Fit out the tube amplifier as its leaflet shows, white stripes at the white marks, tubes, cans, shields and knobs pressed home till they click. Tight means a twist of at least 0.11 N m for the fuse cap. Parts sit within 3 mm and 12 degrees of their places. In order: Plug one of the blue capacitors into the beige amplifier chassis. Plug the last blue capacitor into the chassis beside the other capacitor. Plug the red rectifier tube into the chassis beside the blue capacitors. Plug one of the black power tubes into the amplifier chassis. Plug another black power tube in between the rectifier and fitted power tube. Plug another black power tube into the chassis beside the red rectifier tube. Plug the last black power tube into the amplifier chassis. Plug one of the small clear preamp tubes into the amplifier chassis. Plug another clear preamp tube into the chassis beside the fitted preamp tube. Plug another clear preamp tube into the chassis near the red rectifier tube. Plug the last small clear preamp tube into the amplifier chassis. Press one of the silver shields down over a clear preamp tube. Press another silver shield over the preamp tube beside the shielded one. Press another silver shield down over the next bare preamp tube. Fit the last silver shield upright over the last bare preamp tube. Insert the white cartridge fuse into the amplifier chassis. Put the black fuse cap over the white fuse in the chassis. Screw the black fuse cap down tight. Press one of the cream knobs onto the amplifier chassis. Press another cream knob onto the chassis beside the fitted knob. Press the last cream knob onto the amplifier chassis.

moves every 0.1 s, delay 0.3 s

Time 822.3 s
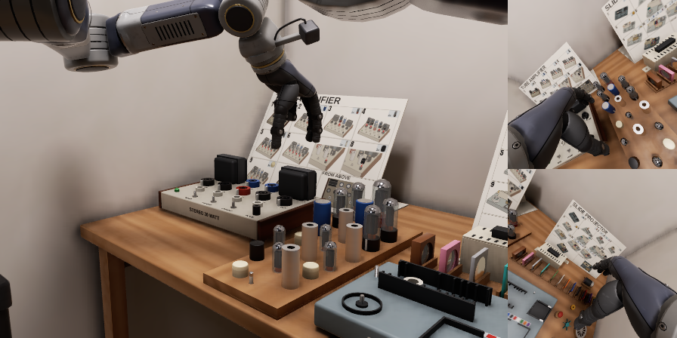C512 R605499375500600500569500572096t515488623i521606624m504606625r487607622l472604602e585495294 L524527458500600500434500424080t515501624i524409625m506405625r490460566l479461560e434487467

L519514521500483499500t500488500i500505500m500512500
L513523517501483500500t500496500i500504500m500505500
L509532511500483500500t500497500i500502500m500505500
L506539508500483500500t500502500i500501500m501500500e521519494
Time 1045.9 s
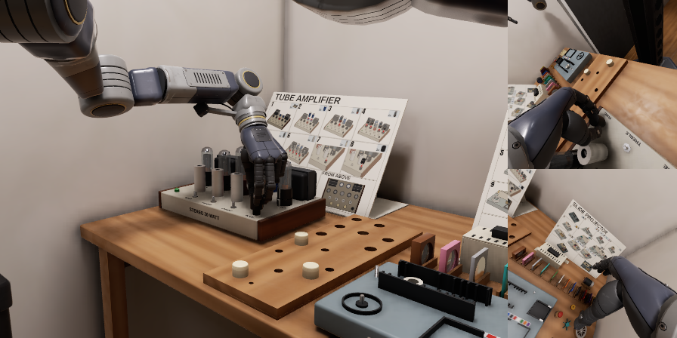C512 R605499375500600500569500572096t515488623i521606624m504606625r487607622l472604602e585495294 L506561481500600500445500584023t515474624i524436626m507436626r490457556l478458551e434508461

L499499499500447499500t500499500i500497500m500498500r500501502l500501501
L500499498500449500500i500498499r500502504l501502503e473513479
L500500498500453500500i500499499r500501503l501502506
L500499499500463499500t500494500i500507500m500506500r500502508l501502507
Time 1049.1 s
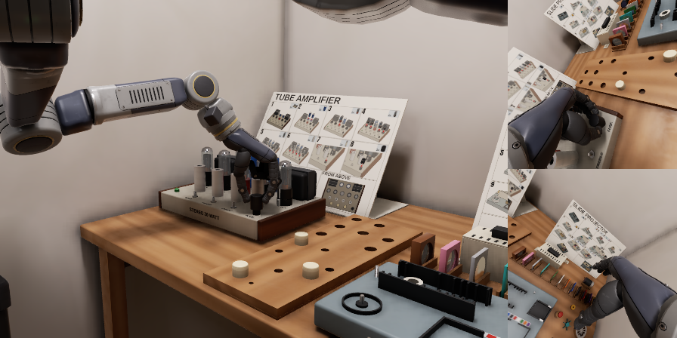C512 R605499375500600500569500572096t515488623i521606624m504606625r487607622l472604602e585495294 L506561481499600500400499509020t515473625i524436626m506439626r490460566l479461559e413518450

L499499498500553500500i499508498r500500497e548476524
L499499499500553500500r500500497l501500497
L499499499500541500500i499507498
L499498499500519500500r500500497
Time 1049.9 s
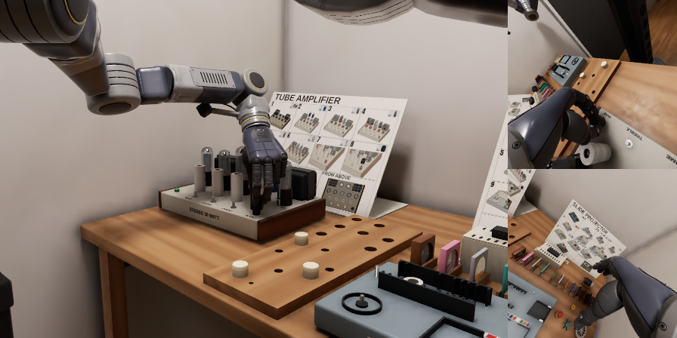C512 R605499375500600500569500573096t515488623i521606624m504606625r487607622l472604602e585495293 L506561481501600499470501596018t515470624i524437625m506439625r491460560l479461554e441505462

L499499499500495500500t501500500i500501500m500501500r500500501l500500501
L498500499500477500500t500501500i500498500m500498500e478507496
L498500500501458500500t500502500i500497500m500497500
L498500500500450500500t500503500i500496500m500496500
L499499499500448500500e456522478
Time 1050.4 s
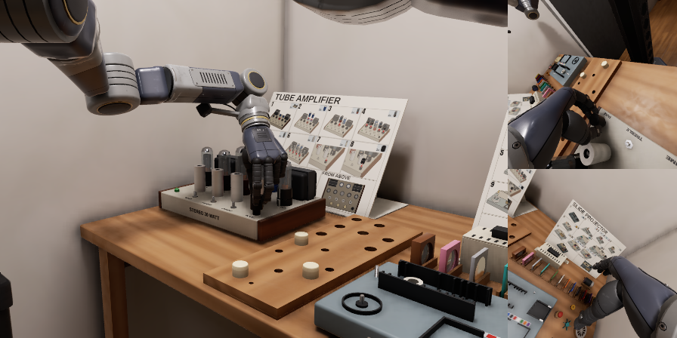C512 R605499375500600500569500572096t515488623i521606624m504606625r487607622l472604602e585495293 L507561481500600500463501593019t515472625i524436625m506439625r491460559l479461553e437506462

L500499499500447500500t500501500i500499500
L500499499500447499500m500498500r500500501l501500501e466516476
L500500498500449499500r500500502l500500502e479522474
L500500498500453500500t500496500i500503500m500503500r499499506l500500506e492526475
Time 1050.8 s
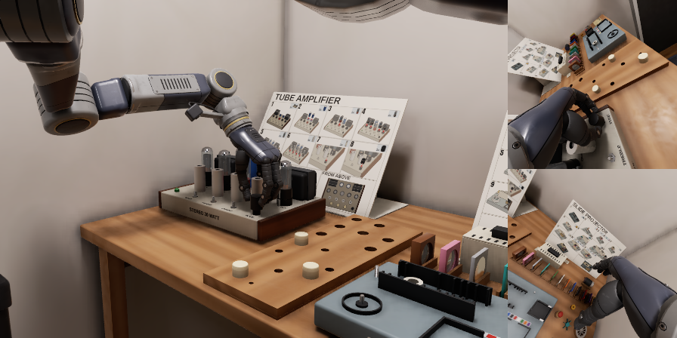C512 R605499375500600500569500572096t515488623i521606624m504606625r487607622l472604602e585495293 L506561481499600500409499541026t515474625i524432626m506434625r491460560l479461554e417516453

L500498500501469499500t500494500i500505500m500505500
L500498500501491499500i500505500
L499500499500516500500t500499500i500506500m500505500
L499501500500537501500i500506500m500501500
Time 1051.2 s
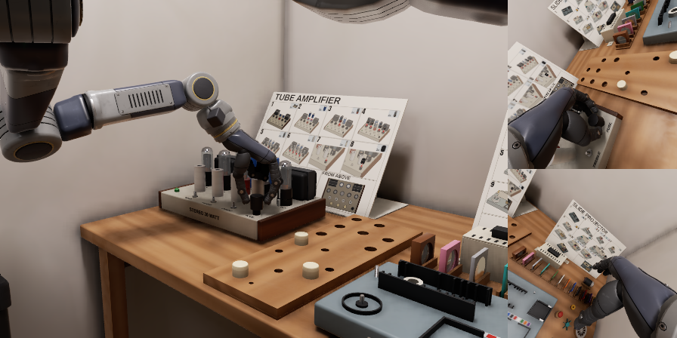C512 R605499375500600500569500572096t515488623i521606624m504606625r487607622l472604602e585495294 L506561481500600500404500471024t515473625i524434625m506435625r490460563l479461558e411525443

L500501500500547501500t500496499i499501499
L499500500500551500500t499490498i499502499m500503499l500500499
L499500500499553500500t500485496i499504498m500505498r500500497l501500497
L499500500499554500500t500484496i499507498m500507497
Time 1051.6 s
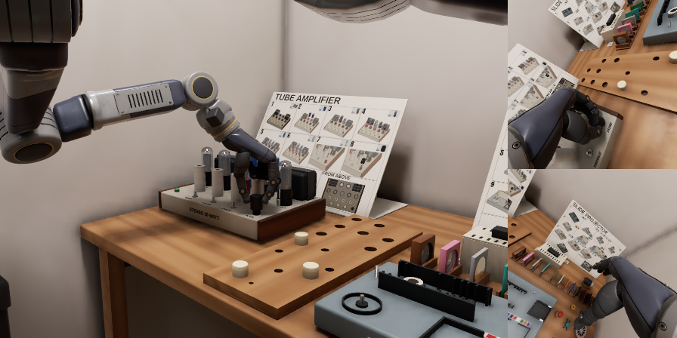C512 R605499375500600500569500572096t515488623i521606624m504606625r487607622l472604602e585495294 L506561481500600500400500503020t516473625i525439626m506438626r490459566l479461560e415519449

L500500500500554500500t499485496r500500497e548473524
L500499499500552500500t499488497r500500498l500500498
L500499499500536500500t499495499i499503499m500503499r500500499l500500499
Lt500501500i500499500m500499500r500500501l500500501
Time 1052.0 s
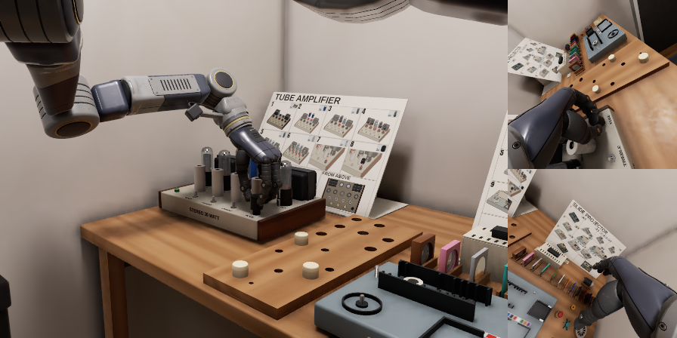C512 R605499375500600500569500572096t515488623i521606624m504606625r487607622l472604602e585495294 L506561481500600500433500574018t516470625i524438626m506438626r490460563l479461557e432510460

L499499499500487500500t500502500i500498500m500498500
L499499499500464500500t499503500i500497500m500497500e466514491
L498500499500452500500t499503500i500496500m500496500
L498500499500448500500
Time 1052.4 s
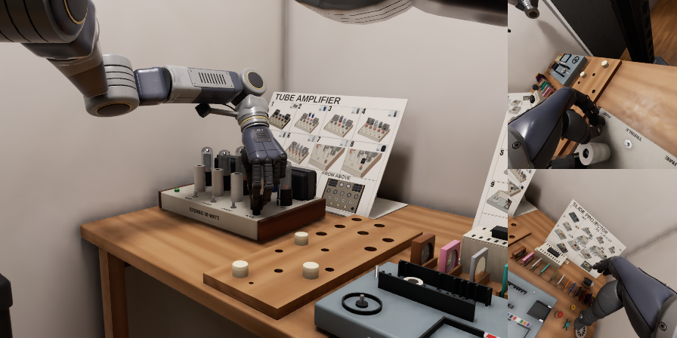C512 R605499375500600500569500573096t515488623i521606624m504606625r487607622l472604602e585495294 L506561481500600500466500594020t517472625i524436626m506437626r490460563l479461557e438507462

L499499499500447500500m500497500r500500501e459521476
L499499499500447500500r500500502l500500501
L500500499500449499500t499500500i499500500l500500502
L500500499500452499500
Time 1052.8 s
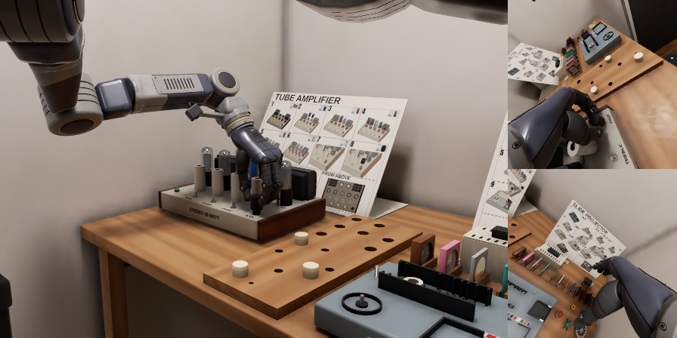C512 R605499375500600500569500572096t515488623i521606624m504606625r487607622l472604602e585495293 L506561481500600501412499547027t516475625i524432626m506433626r490460563l479461557e419516453

L500499499500463499500t499492500i499506500m500506500r500500501e492509488
L500498499500483499500
L499500499500506500500t500497499i500506499m500506499
L499501500500528501500i500506500m500506500
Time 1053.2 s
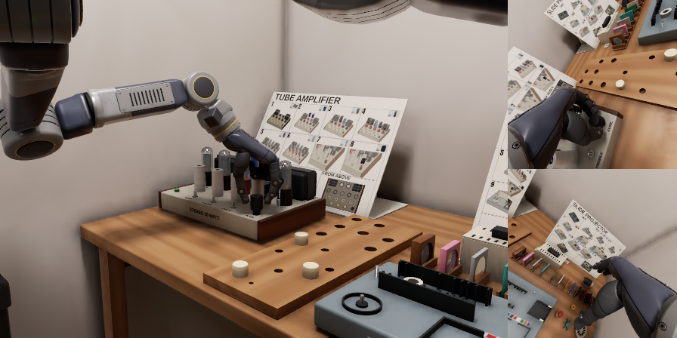C512 R605499375500600500569500572096t515488623i521606624m504606625r487607622l472604602e585495294 L506561481500600500403500474028t515475625i524432626m506432626r490460565l478461559e411523444

L500500500499542501500t500493498i500502499m500502499
L499500500499549500500t500488498i500504499m500503499r500500499l501500499
L499500499500552500500t500483496i499506497m500503497r500500497l501500497
L499499499500553500500t500483496i499508498m500505498
